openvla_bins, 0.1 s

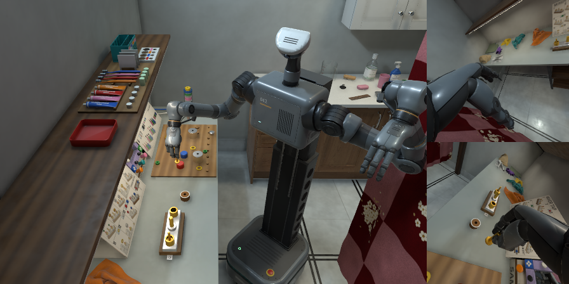R -177 61 1533, 1 80 60, -16 59 -79, 0, tips 17 40 123, 24 58 125, 6 51 123, -14 42 56. L 485 60 947, 0 80 60, 69 -43 58, 96, tips 17 13 122, 29 -106 123, 6 -107 125, -18 -107 121. Base. Camera 1158, 0 -80 -60

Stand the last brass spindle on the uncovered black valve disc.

128 140 114 128 137 134 0 128 128 128 128 128 128 128 128 128 128 128 128 128 128 128 128 128 128 255 128 128 128 128 128 128 128 128 128 128 128 128 128 128 128
